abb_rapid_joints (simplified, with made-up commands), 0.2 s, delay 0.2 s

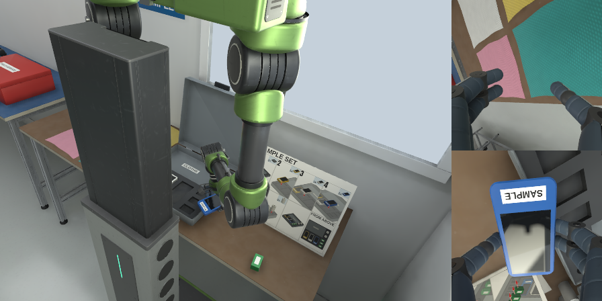R joints -50 -12 97 -12 -111 -18, 271 -26 87, 12 16 -98, 37 91 19, 60, tips 0 -38 145, 12 40 146, -12 39 146. L joints 64 -13 112 1 -103 -2, 247 548 185, 29 51 -81, -37 -72 -58, 60, tips 0 39 146, 12 -38 147, -12 -38 147. Torso joints 824. Base. Camera -472 -476 982, 70 40 -59, 55 -83 9
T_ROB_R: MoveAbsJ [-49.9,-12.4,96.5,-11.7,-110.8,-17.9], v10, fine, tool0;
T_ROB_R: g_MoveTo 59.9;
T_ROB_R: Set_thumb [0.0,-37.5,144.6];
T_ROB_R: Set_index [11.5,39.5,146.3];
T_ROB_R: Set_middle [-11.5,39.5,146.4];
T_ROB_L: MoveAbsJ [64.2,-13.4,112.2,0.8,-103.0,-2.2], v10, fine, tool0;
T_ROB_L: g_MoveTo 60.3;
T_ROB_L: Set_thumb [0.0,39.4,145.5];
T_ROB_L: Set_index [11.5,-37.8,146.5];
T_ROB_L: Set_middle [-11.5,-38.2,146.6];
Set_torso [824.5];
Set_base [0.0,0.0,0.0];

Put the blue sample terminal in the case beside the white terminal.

T_ROB_R: MoveAbsJ [-60.9,-1.4,85.7,-12.9,-111.1,-20.2], v300, fine, tool0;
T_ROB_R: g_MoveTo 45.0;
T_ROB_R: Set_thumb [0.0,-13.8,138.8];
T_ROB_R: Set_index [11.5,18.1,142.4];
T_ROB_R: Set_middle [-11.5,18.0,142.4];
T_ROB_L: g_MoveTo 60.1;
T_ROB_L: Set_thumb [0.0,39.8,145.5];
T_ROB_L: Set_index [11.5,-37.6,146.5];
T_ROB_L: Set_middle [-11.5,-38.6,146.6];
